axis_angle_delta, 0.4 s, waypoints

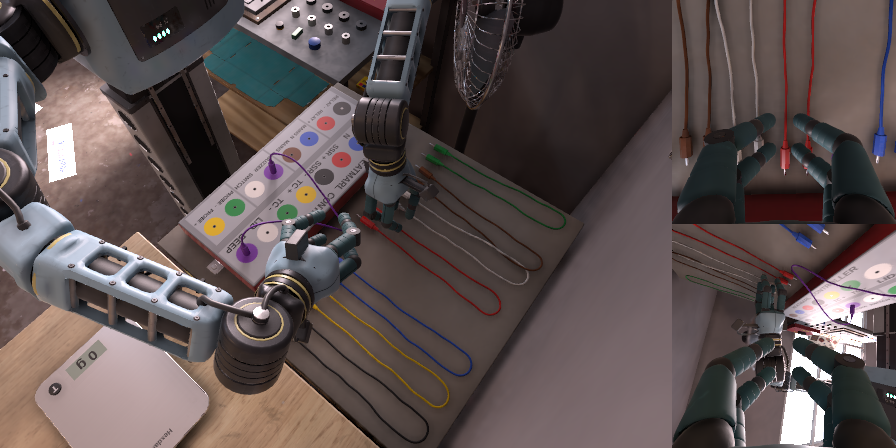R 539 -126 221, -29 81 -50, -90 -42 -16, 18, tips 19 -17 131, 19 17 131, -19 17 131, -19 -17 131. L 537 44 36, 21 -1 -98, -3 -100 0, 17, tips 19 17 131, 19 -16 131, -19 -16 131, -19 16 131. Base. Camera 745 -328 751, -34 35 -87, 77 64 -4

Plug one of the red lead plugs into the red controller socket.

right position: 0.0 0.0 0.0; gripper: 1.7; thumb: 0.0 0.0 0.0; index: 0.0 0.0 0.0; middle: 0.0 0.0 0.0; ring: 0.0 0.1 0.0
left position: -1.8 -0.1 -1.5; rotation: 0.08 0.13 -0.99 0.5; gripper: 1.7; thumb: 0.0 0.0 0.0; index: 0.0 0.0 0.0; middle: 0.0 0.0 0.0; ring: 0.0 0.0 0.0
base: 0.0 0.0 0.0
